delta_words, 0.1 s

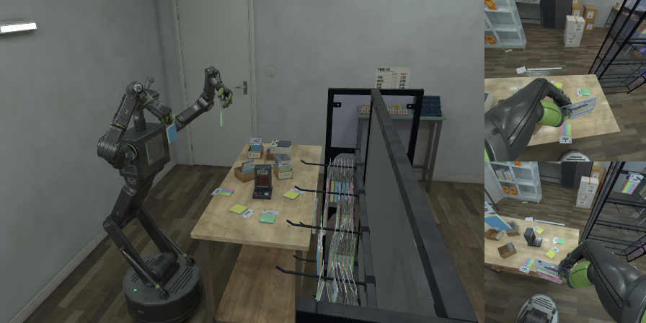R -384 535 1726, 8 87 48, 91 13 -39, 0, tips 15 39 124, 23 50 126, 6 51 125, -10 43 56, -22 42 51. L -130 554 2045, -18 77 -61, -98 -17 8, 0, tips 15 -40 124, 23 -51 125, 7 -52 124, -10 -43 56, -22 -42 51. Base. Camera 1091, -2 40 91, 100 4 0

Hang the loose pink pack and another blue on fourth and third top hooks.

R right 0 tipaway 0t502511496i499495498m500496498r500500500l501500501 L left 56 up 10 near 22 tipaway 3 cw 8 tipright 1 open 1t501491497i499505498m500504498r500500500l501500500 B500500500
